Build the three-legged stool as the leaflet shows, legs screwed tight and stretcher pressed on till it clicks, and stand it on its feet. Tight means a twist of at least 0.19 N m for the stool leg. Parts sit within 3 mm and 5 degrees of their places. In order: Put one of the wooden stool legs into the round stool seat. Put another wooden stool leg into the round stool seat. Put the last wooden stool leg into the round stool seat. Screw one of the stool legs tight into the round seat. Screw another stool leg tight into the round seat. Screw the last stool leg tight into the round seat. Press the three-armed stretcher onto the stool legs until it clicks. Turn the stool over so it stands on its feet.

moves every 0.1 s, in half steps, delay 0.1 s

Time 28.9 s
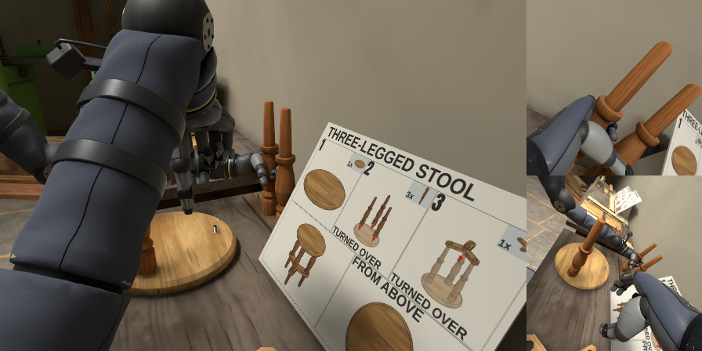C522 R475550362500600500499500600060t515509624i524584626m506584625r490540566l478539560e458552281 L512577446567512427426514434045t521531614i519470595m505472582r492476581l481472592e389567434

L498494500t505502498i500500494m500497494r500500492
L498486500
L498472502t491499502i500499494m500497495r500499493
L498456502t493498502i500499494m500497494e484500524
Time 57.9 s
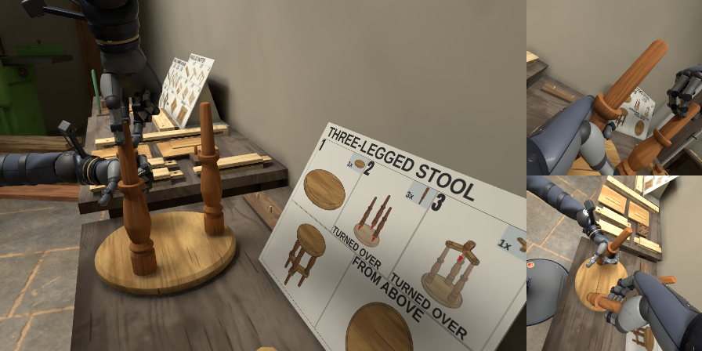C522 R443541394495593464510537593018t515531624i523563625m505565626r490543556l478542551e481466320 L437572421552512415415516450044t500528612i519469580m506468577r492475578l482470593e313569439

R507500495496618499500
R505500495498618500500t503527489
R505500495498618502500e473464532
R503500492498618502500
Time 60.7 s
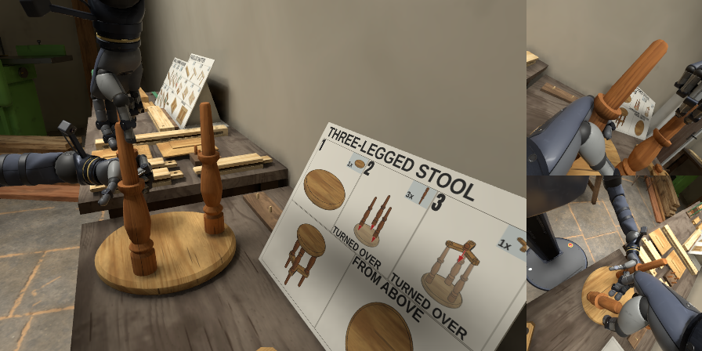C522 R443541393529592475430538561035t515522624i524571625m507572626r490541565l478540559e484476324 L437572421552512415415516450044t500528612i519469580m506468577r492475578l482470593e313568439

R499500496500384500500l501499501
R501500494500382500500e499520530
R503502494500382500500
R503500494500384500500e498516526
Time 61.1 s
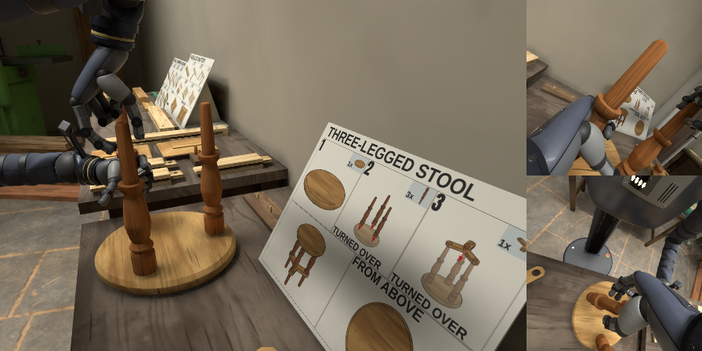C522 R443541393537593506409538485035t515522624i524571625m507572626r490540566l479539560e485482330 L437572421552512415415516450044t500528612i519469580m506468577r492475578l482470593e313569439

R505500497500384500500e496510524
R507500497500384500500
R506502499500384500500e498506514
R506502499500384500500
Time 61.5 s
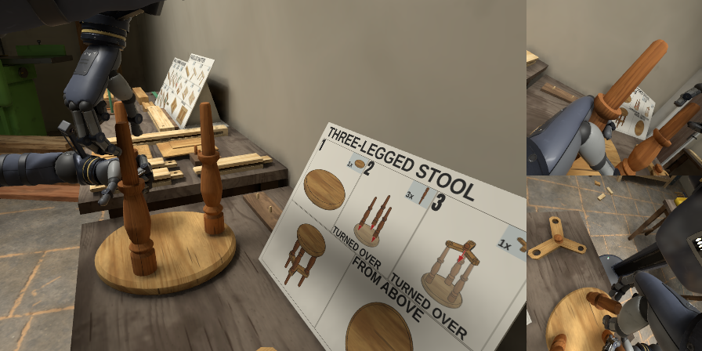C522 R443541393519593533453538420035t515522624i524571625m507572626r490540566l479539560e484485334 L437572421552512415415516450044t500528612i519469580m506468577r492475578l482470593e313569439

R506500501498392498500
R504500501498434498500
R500500502500476500500
hold
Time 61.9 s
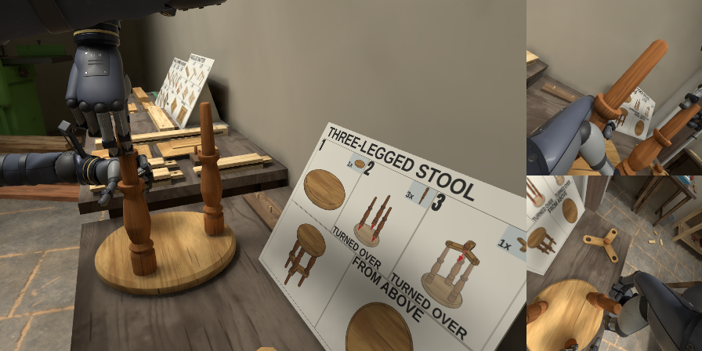C522 R443541393493593537518537409035t515522624i524571625m507572626r490540566l479539560e484487336 L437572421552512415415516450044t500528612i519469580m506468577r492475578l482470593e313569439

hold
Rt500505500i499497500m500495500
Ri499491500m500494500
Rt500505500i500496500
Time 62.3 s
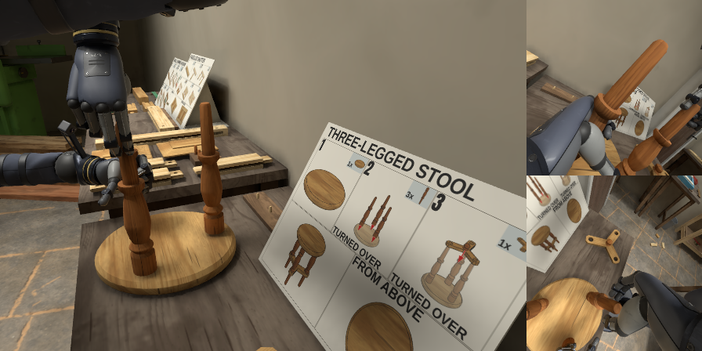C522 R443541393492593537520538409031t515524624i524570625m507570626r490540566l479539560e484487336 L437572421552512415415516450044t500528612i519469580m506468577r492475578l482470593e313569439

Rt500505500i500496500m500494500
Rt500504500i500501500
Rt500501500i500499500m500499500
Rt501515495i499493498m499492496r500500498l500501498
Rt503530487i498485495m499485492r500500497l500500497
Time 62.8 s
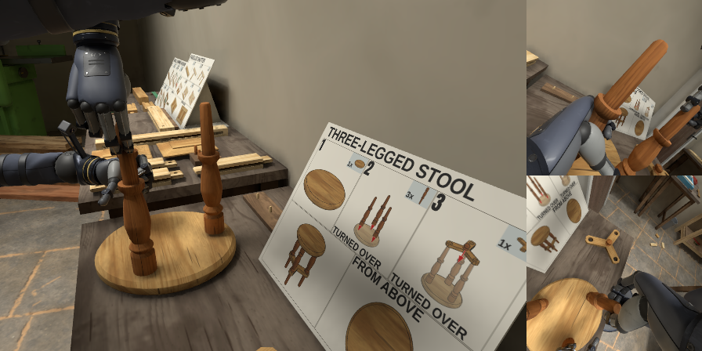C522 R443541393492593537519537409022t515528625i524566625m507565626r490540566l479539560e484487336 L437572421552512415415516450044t500528612i519469580m506468577r492475578l482470593e313569439

R502500500500508500500t505539481i497481493m499480490e498492500
R498500500500550500500t504533485i498484495m499481491r500500497l501500497e498490500
R496500501500594500500t506538480i498482493m499478489r500500497
R493500503502614500500t507541478i497481492m499477488l501501497e501494492
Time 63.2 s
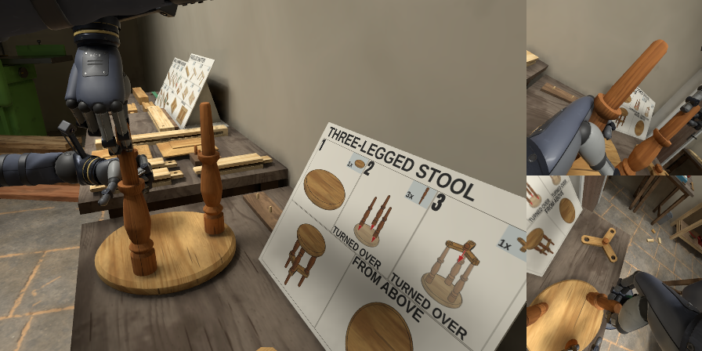C522 R443541393498593537505537407018t514531624i523562624m506565625r490540563l479539557e484485336 L437572421552512415415516450044t500528612i519469580m506468577r492475578l482470593e313569439

R495500503502618500500t507538481i497483493m499478489r500500497
R497500504502618498500t507534484i496486494m496480491l500500498
R499500506504618499500t510530487i497488496m493482492r500501497l500500498e505488470
R497500506504618499500t512526490i498491497m495483493l500500498
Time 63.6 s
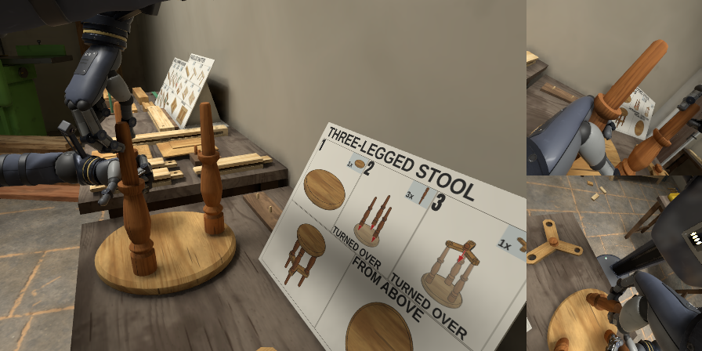C522 R443541393527593524433536436017t509532623i524561624m511566625r490540560l479540554e484485334 L437572421552512415415516450044t500528612i519469580m506468577r492475578l482470593e313569439

R499500508504618499500t511525490r500501498l500501498e503482466
R501500508502616498500m499484493e501474466
R503500505503616496500t507525490r499501499l500501499e499472465
R504500503503618496500
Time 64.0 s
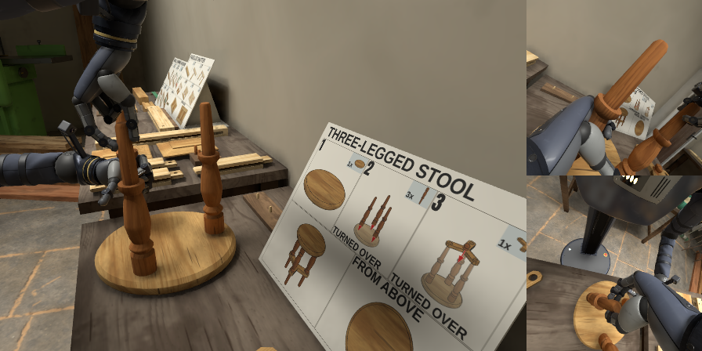C522 R442541394536593494408537512018t515531624i524563624m507565625r491541557l479540552e485480328 L437572421552512415415516450044t500528612i519469580m506468577r492475578l482470593e313569439

R506500503500618498500t506527489i498488496m499483493l500501499e495464467
R506500501500618498500t506528488r500501499
R506500501499618496500e486452484
R506500499498616498500
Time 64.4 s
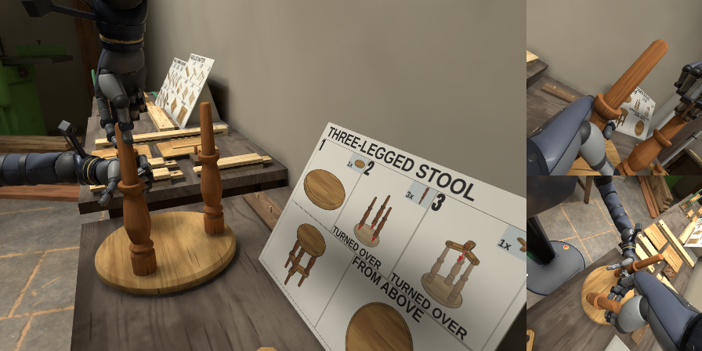C522 R443541394518593468451537579017t515531624i524563624m506564625r490542557l478541551e484474322 L437572421552512415415516450044t500528612i519469580m506468577r492475578l482470593e313569439

R504502499498616498500e480450501
R505500497496618497500
R505500497496618499500
R503502496496618499500t505527489m499485493r500501500e476456525
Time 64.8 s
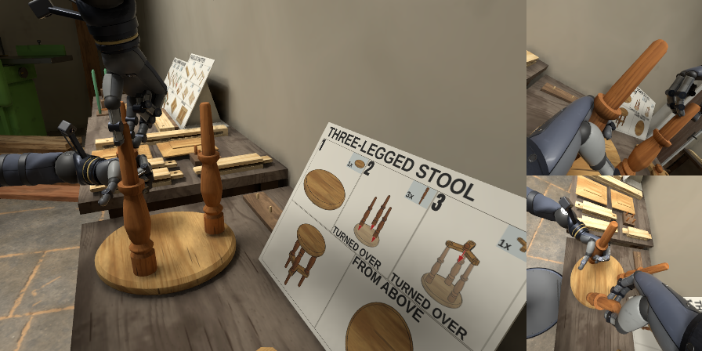C522 R443541394487593466530537588017t516531624i524563624m506564625r490542556l478542551e480464321 L437572421552512415415516450044t500528612i519469580m506468577r492475578l482470593e313569439

R503500494496618499500
R501500494496616499500e472462536
R501500496496616501500
R501500496498618502500e474472539
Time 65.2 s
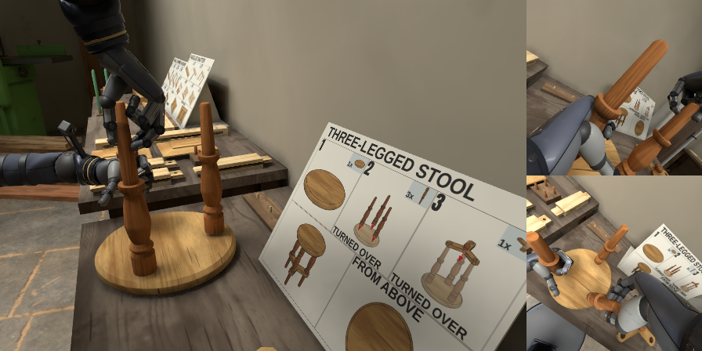C522 R443541393465593488587537533017t515531624i523563624m505563625r490543556l478542551e475455326 L437572421552512415415516450044t500528612i519469580m506468577r492475578l482470593e313569439

R499500496498610502500t505528488
R498500498498568502500
R500500500498524502500
hold
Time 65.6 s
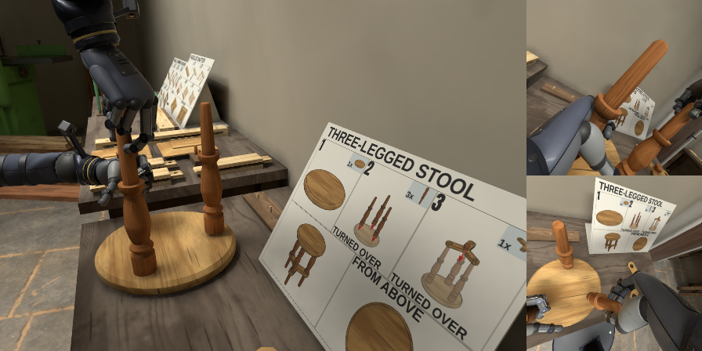C522 R443541393466593514587537466017t515531624i523563624m505563625r490543556l478542551e470451332 L437572421552512415415516450044t500528612i519469580m506468577r492475578l482470593e313569439

hold
R502500502500494502500t503522492i499490497m501490496
R502500502500482502500t501508498i499497499m500496499
R501500506500444502500t500499500i500501500m500501500e513512482
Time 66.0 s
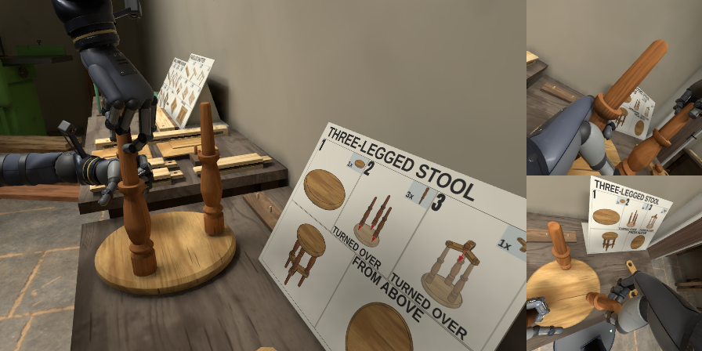C522 R443541393466593514587536466017t515531624i524563624m505563625r490543556l478542551e470451332 L437572421552512415415516450044t500528612i519469580m506468577r492475578l482470593e313569439

R503500509499404504500t500498500i500502500m500502500
R501500508500386502500t500497500i500503500m500504500e525528465
R499502508502382500500t500496500i500504500m500505500e523528467
R495502505502384500500t500492500i500506500m500506500r500499502l500499503e525532469
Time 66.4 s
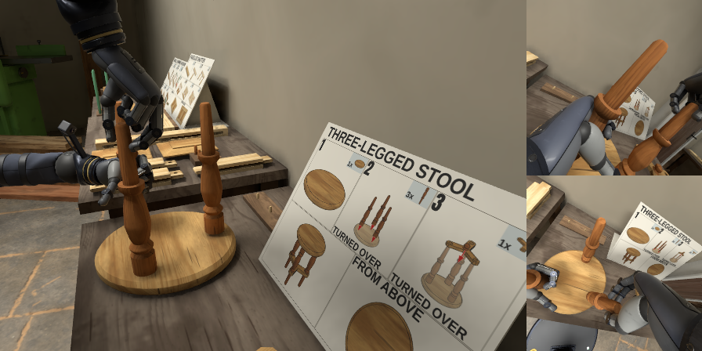C522 R443541393464593491590537521022t515528624i524566625m505565625r490543556l478542551e474455328 L437572421552512415415516450044t500528612i519469580m506468577r492475578l482470593e313569439

R495500503500384500500t500494500m501505500r500498506
R495500503500384500500r500499504l501498506
R496500501500384500500i500501501r500499503l500499503e521540481
R494500501500384500500r500498503
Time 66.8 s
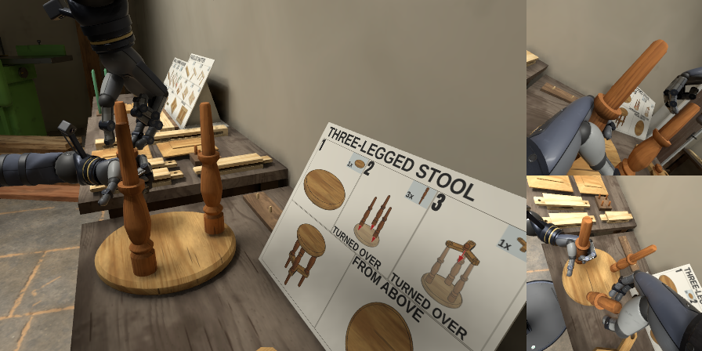C522 R443541394483593466542537583034t515522624i524571625m505571625r490541561l478540554e479463322 L437572421552512415415516450044t500528612i519469580m506468577r492475578l482470593e313568439

R494500501500384500500r500498504l500500502e516540498
R494502499500382500500m501500500
R496500497500382500500e515540508
R497500495500384502500r500501501l500500502
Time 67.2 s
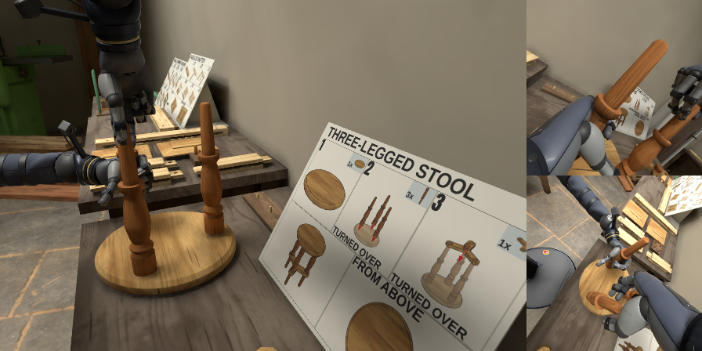C522 R443541393516593465463538585035t515521624i524572626m506572625r490539564l478539557e483472322 L437572421552512415415516450044t500528612i519469580m506468577r492475578l482470593e313569440

R497500495500384502500r500501501e507532523
R497502495500382500500
R499500496500382500500l501500501
R501500494500384500500e499522530
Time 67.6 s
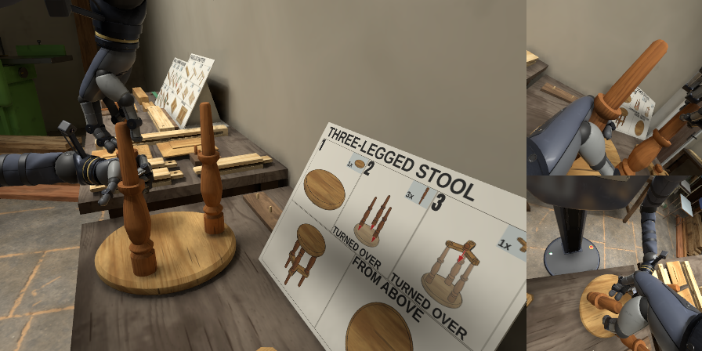C522 R443541393536593490411538525035t515521624i524572626m507572625r490540566l478539559e485479327 L437572421552512415415516450044t500528612i519469580m506468577r492475578l482470593e313569439

R503500494500384500500
R503502494500384500500e498516526
R505502497500384500500
R505500497500384500500e494506523
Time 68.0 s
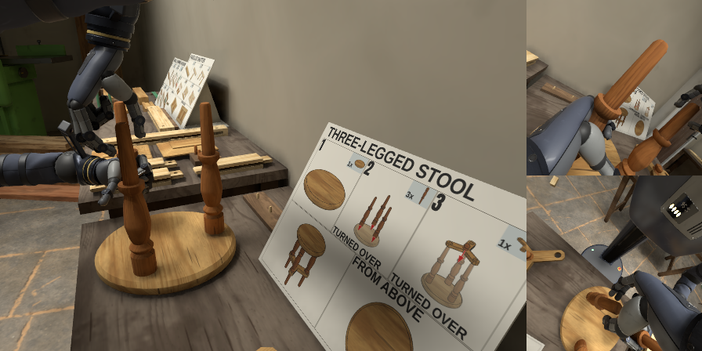C522 R443541393531593521423538448035t515521624i524572626m507572625r490540566l479539560e485484332 L437572421552512415415516450044t500528612i519469580m506468577r492475578l482470593e313569439

R506500499500384500500
R508500499500384498500e499502508
R506502501500392498500e499502506
R504500501498432500500
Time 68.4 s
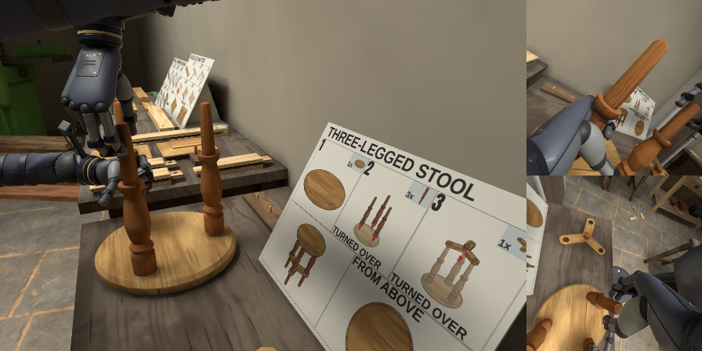C522 R443541393503592538491538408035t515521624i524572626m507572625r490540566l479539560e484486335 L437572421552512415415516450044t500528612i519469580m506468577r492475578l482470593e313569439

R502500500498476500500
hold
hold
Rt500503501i500495500m500497501
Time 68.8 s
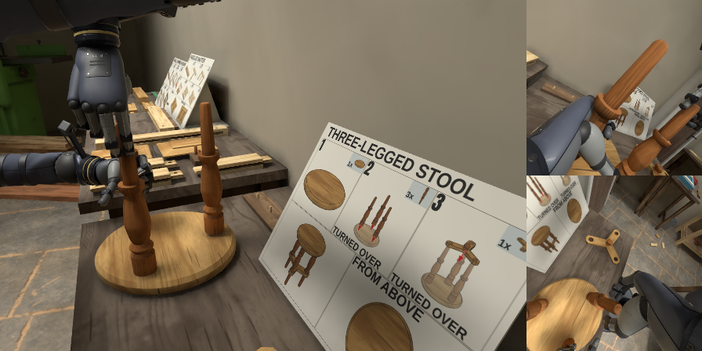C522 R443541393492593537520537409035t515521624i524572626m507572625r490540566l479539560e484486336 L437572421552512415415516450044t500528612i519469580m506468577r492475578l482470593e313568439

Rt500510501m500491501
Rt500510500i500494500m500495500
Rt500506500i500494500m500494500
Rt500508498i499495499m500495498
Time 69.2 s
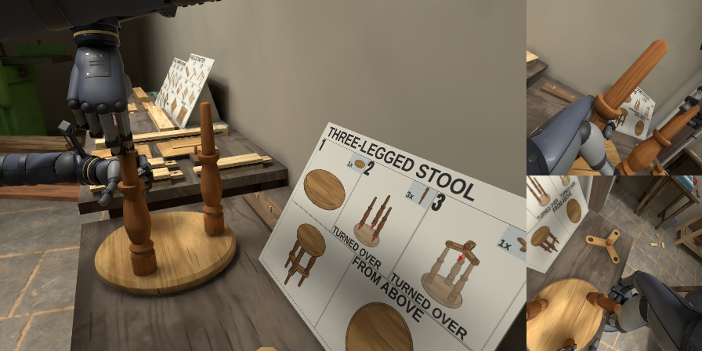C522 R443541393492593537519537409022t515529625i524566626m507566626r490540566l479539560e484486336 L437572421552512415415516450044t500528612i519469580m506468577r492475578l482470593e313568439

Rt502523492i498489496m499487495r500500497l500500498
R500500502500508500500t503532486i498485494m499483492
R496500501500550500500t503529488i499488496m499484493r500500497l501500497
R494500501502594500500t504530487i498488496m499483492r500500497l501500497e501494494
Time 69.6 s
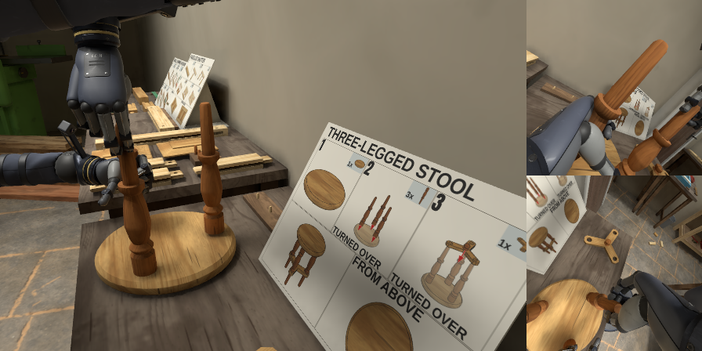C522 R443541393495593536513537408018t515531624i524562625m506565626r490540563l479540558e484486336 L437572421552512415415516450044t500528612i519469580m506468577r492475578l482470593e313568439

R493500503502614500500t504532485i498487495m499481491r500500497
R493500503502616500500r500500497l500500498e502492484
R495500505502618500500t504530487i498488496m499482492r500500497l500500498
R497500506502618498500t504529488i498489496l500500498e504488474
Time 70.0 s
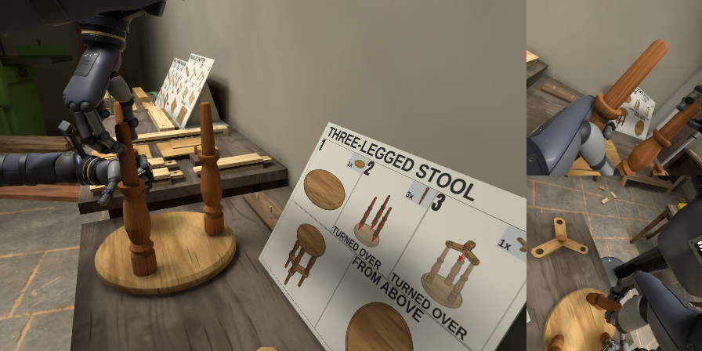C522 R443542393524593527440536429018t515531624i524562624m507565626r490540560l479540555e484484335 L437572421552512415415516450044t500528612i519469580m506468577r492475578l482470593e313569439

R497500506502618498500t503527489i498490497m499483493r500501497l500501498
R499500508502616498500t503526490m500484493l500501498e503480468
R501500508502616498500t503525490i498491497e501476466
R503500507503618496500t503524491m499485493r499501499l500501499e499472465
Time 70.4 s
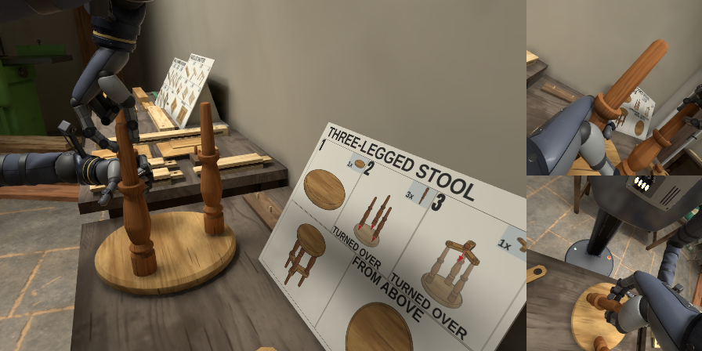C522 R442542393536593498407536501018t515531624i524562625m507566626r491541557l479541552e485482330 L437572421552512415415516450044t500528612i519469580m506468577r492475578l482470593e313569439

R503500507501618496500t503523491i498492497l500501499
R505500505500618498500r499501499e492462474
R507500505500618498500t503525491i499491497m499484493r500502499
R508500503498618498500t504529488i498488496m499482492
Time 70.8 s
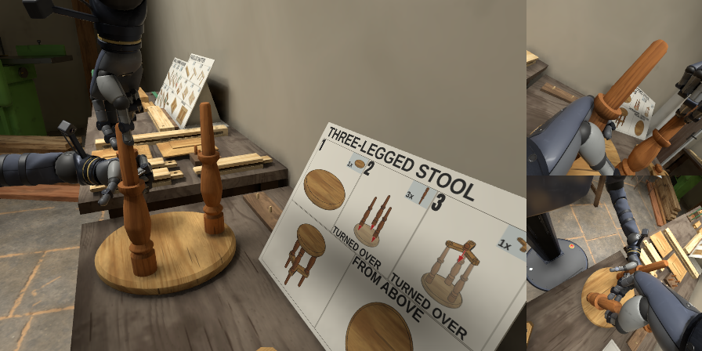C522 R443542393522593471442537573018t515531624i523563624m506566625r490542556l478542551e484475323 L437572421552512415415516450044t500528612i519469580m506468577r492475578l482470593e313569439

R508500501498618498500t504533485i498486495m499480490e483452493
R508500499498618498500e480448501
R508500499498618500500e478452509
R509500497498618500500e477456517
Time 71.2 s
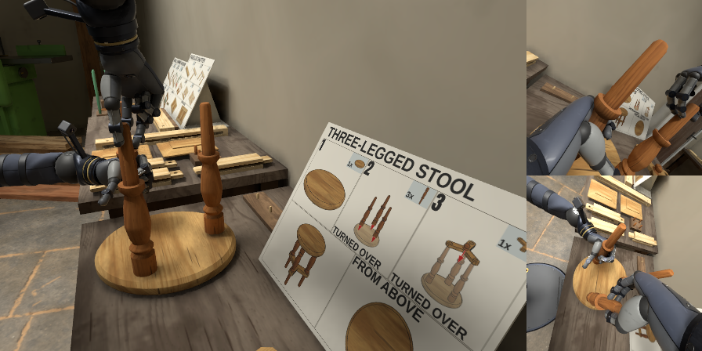C522 R443542394492593465520536591017t515532624i524562624m505566625r490543556l478542551e481466320 L437572421552512415415516450044t500528612i519469580m506468577r492475578l482470593e313569439

R507500495496618499500e476458525
R507500495496618501500t503531486m500481491
R505500493496618501500e475466533
R503500492498618502500t503530487i498488496e473466534
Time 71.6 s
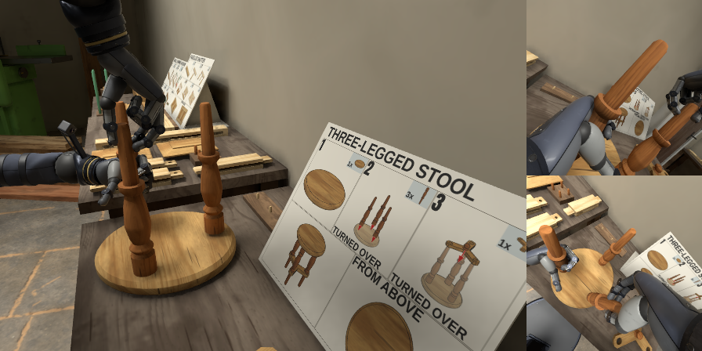C522 R443542394467593484583537542017t515531624i524562624m505565625r490543556l478542551e476458324 L437572421552512415415516450044t500528612i519469580m506468577r492475578l482470593e313569439

R501500492498618502500e473472534
R501500492498610502500e477480531
R501500494497570504500t502526490i498490497m501483493e487490518
Rt502527489i498489497
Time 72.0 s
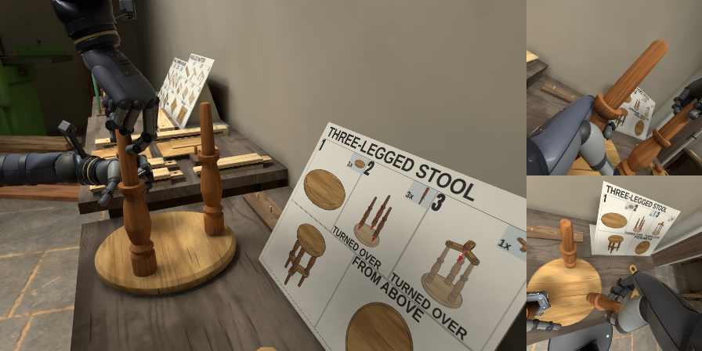C522 R443542393466593513588536469017t515531624i524562624m505565625r490543556l478542551e470451332 L437572421552512415415516450044t500528612i519469580m506468577r492475578l482470593e313569440

Rt502528488i498489496m500482492
Rm499483492
Rt501521493i498492498m499487495
R500500500502494502500t501507498i499498499m500496498
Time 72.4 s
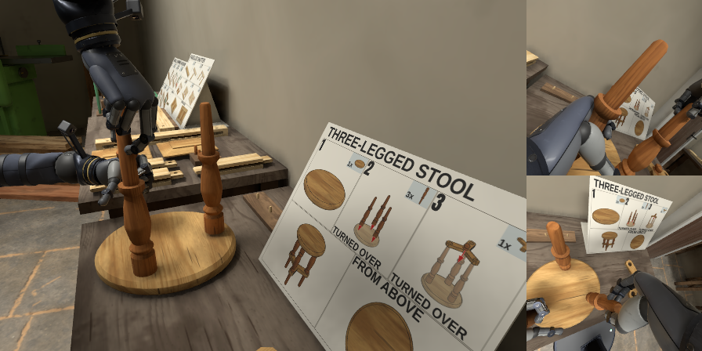C522 R443542393467593514586536464017t515531624i524562624m506565625r490543556l478542551e470450333 L437572421552512415415516450044t500528612i519469580m506468577r492475578l482470593e313569439

R500500500502480502500t501499500i500501500m501501500
R501500504501442504500t500498500i500502500m501503500
R501500506499404504500t500497500i500503500m501504500
R499500506500388502500t499496500i500504500m500505500e525526467
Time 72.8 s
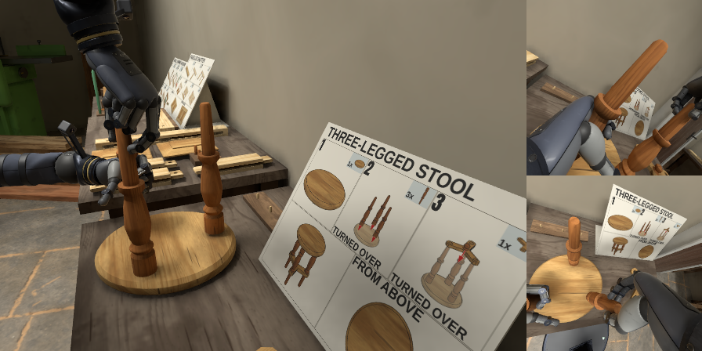C522 R443542393463593503592537491022t516528624i524564625m506566625r490543556l478542551e471452331 L437572421552512415415516450044t500528612i519469580m506468577r492475578l482470593e313569439

R497500508502384500500t499492500i500508500m500505500r500498504l500498504
R495500507502384500500t499494500i500507501r500499504l500499503e523530469
R495500505500384500500t499497500i500504501r500498507l501498506e522534473
R495500503500384500500
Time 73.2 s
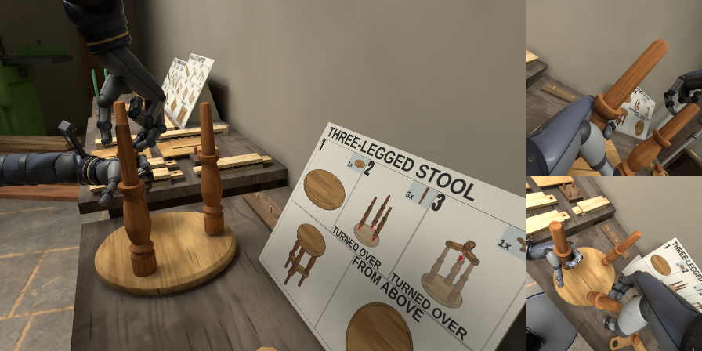C522 R443542393473593474566538565035t515522624i524572625m506572625r490542559l478540554e477458324 L437572421552512415415516450044t500528612i519469580m506468577r492475578l482470593e313569439

R495500503502384500500r500500504l500500503e521538483
R496500501502386500500r500500502l500500502
R494500501500384500500r500500502l500500502
R494502499500384500500e515542506
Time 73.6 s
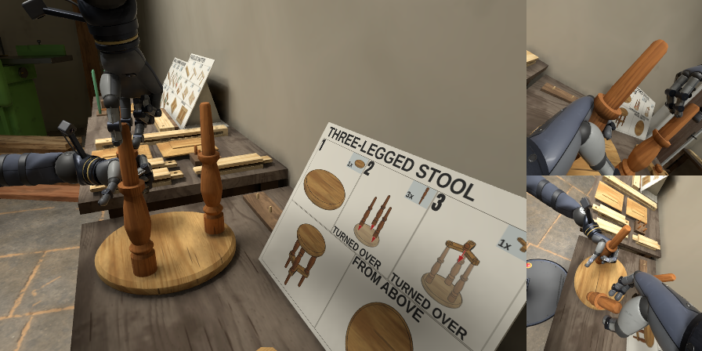C522 R443542393503593463493538592035t515522624i524572626m506572625r490541564l478540558e481467321 L437572421552512415415516450044t500528612i519469580m506468577r492475578l482470593e313569439

R496502497500384500500r500500502
R497500495500384500500r500499501
R497500495500384500500e509536522
R497500495500384500500
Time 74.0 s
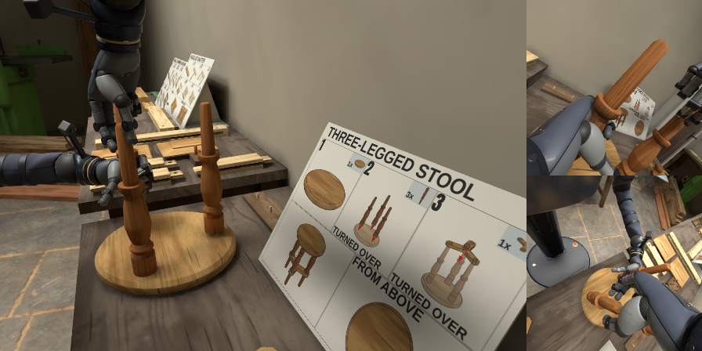C522 R443542393531593478425538554035t515522624i524572626m506572625r490540566l479539559e484476324 L437572421552512415415516450044t500528612i519469580m506468577r492475578l482470593e313569439

R499500496500384500500e502524529
R501502494500384500500
R503502494500384500500e497518530
R503500494498384500500
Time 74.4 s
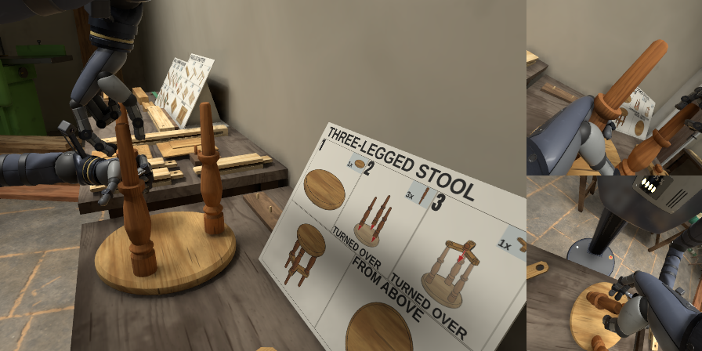C522 R443542393537593510410538477035t515522624i524572626m506572625r490540566l479539559e485482329 L437572421552512415415516450044t500528612i519469580m506468577r492475578l482470593e313569439

R505500495498384500500e496510526
R505500497500384500500
R506500499500384500500e498508516
R506500499500386500500
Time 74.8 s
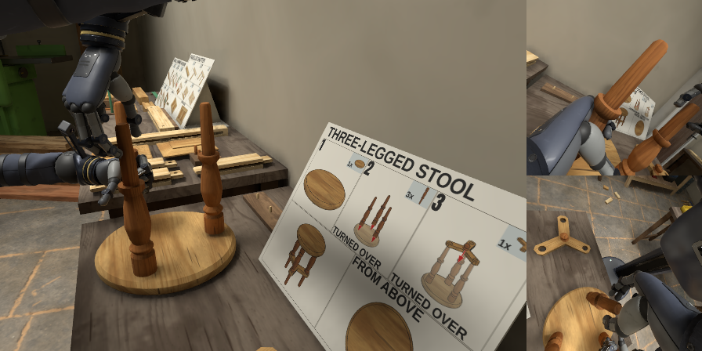C522 R443542393516593534460538416035t515522624i524572626m506572625r490540566l479539559e484485334 L437572421552512415415516450044t500528612i519469580m506468577r492475578l482470593e313569439

R506502501500394500500e499500504
R504502501498432500500
hold
hold
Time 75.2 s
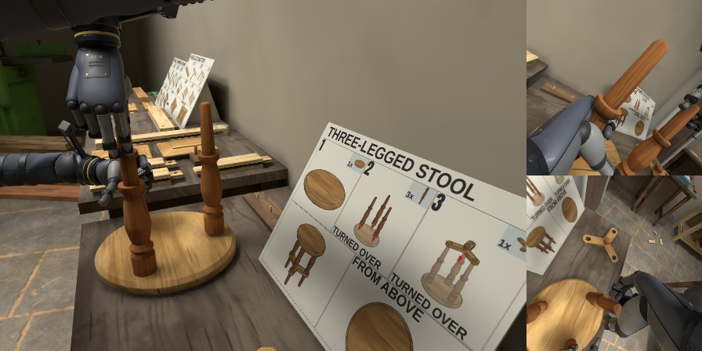C522 R443542393493593537517537409035t515522624i524572626m506572625r490540566l479539559e484486335 L437572421552512415415516450044t500528612i519469580m506468577r492475578l482470593e313569439

hold
Rt500504500i500495500m500496500
Rt500510500m500495500
Rt500504500i499494500m500495500
Rt500504500i499494500m500495500
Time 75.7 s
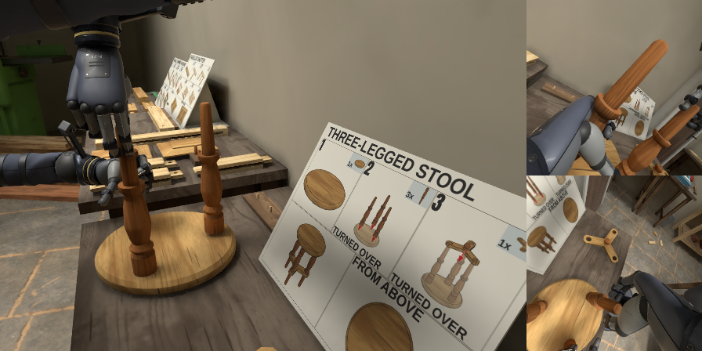C522 R443542393493593536516537409028t515525624i524569626m506569625r490540566l479539559e484485336 L437572421552512415415516450044t500528612i519469580m506468577r492475578l482470593e313569439

Rt500498500i500495500m500495500
Rt501508498i500496499m500496499
Rt502524492i498489496m499491496r500500498l500500498
Rt504535485i497484493m499485492r500500497l501500497
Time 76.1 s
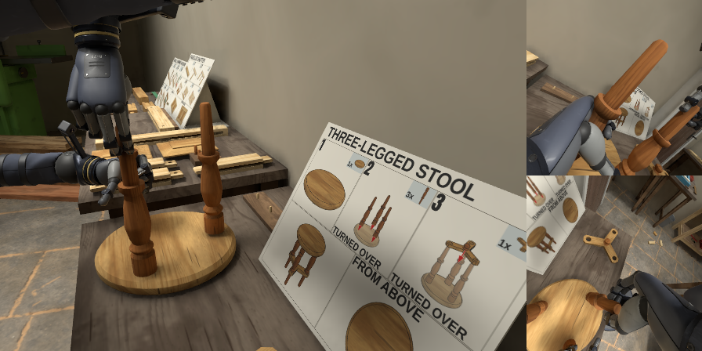C522 R443542393493593536516537409020t515528624i524564625m506565625r490540566l479539559e484485336 L437572421552512415415516450044t500528612i519469580m506468577r492475578l482470593e313569439

R500500502500508500500t504534485i497484494m499484492
R496500501502548500500t505537483i498482493m499480491r500500497l501501497
R494500501502592500500t506540480i497480492m499478489r500500497
R494500501502612500500t506542477i497479491m500477488l500500498e502496490
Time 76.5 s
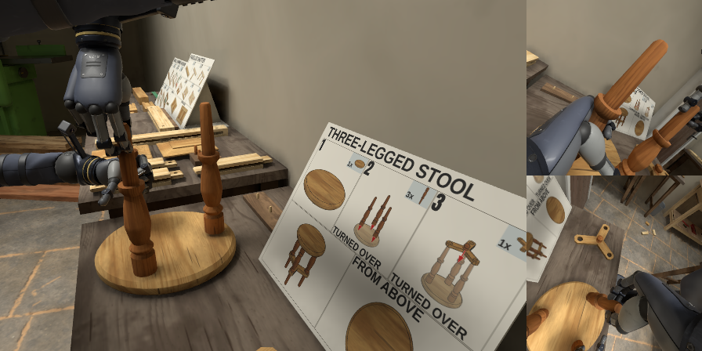C522 R443542393503593537493537407017t515531624i524562625m505565625r490540562l479540556e484486336 L437572421552512415415516450044t500528612i519469580m506468577r492475578l482470593e313569439

R493500503502616500500t506539479i496481492m501479489r500500497l500500498
R493500505502618500500t505535483i497482493m502482491l500500498e503488478
R497500506502618498500t504532486i497485495m501484493r500501497l500501498
R497500506502616498500t503529488i498486495m503487494l500501498 Lt482496497i500498495
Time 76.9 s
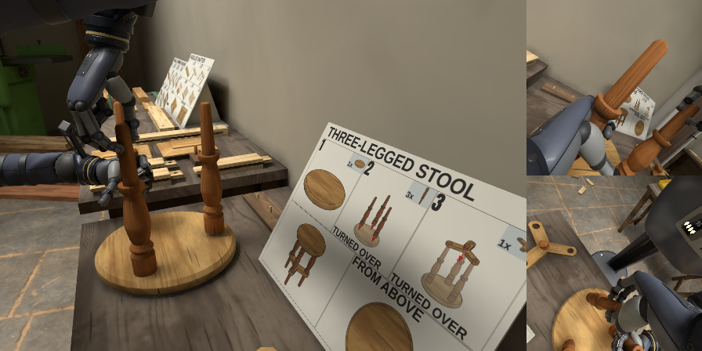C522 R443542393530593521424536446015t515532623i524562625m502562624r490540559l479540553e484484334 L437572421552512415415516450044t500528612i519469580m506468577r492475578l482470593e313569439

R499500506502616498500t502526489i497487495m502488495e503484468 Lt482497496l502501498
R501502504500616498500t502523491i497489496m502490496r499501499 Lt483497495i500498495l502501497
R501502504501616496500t502520493i497490497m502491497l500501499e496466471 Lt486500491i501497495
R503502505501618496500 Lt488499491i501497495l502500498
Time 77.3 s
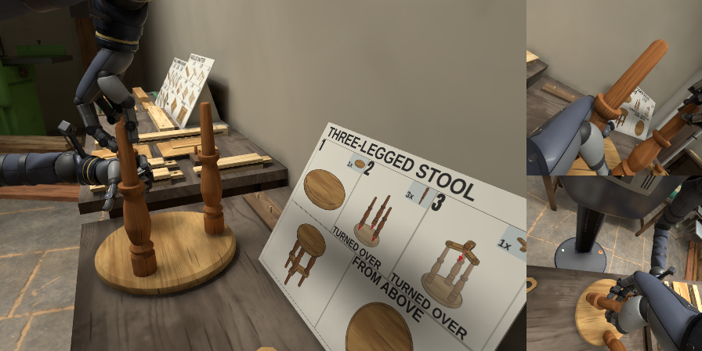C522 R443542394535593490410536523017t514531624i525562625m505563624r490541557l478541552e485481328 L437572421552512415415516450042t482525608i519467575m506468577r492475578l482471592e313569439

R506502503500618498500t503522492i497489496m500489496r500501499 Lt490497494l502500498
R506502501498618498500t504523492m500490496e489458478
R506502501498616498500
R508502499498616498500t506527490i497488496m500487495r500501499e483450491
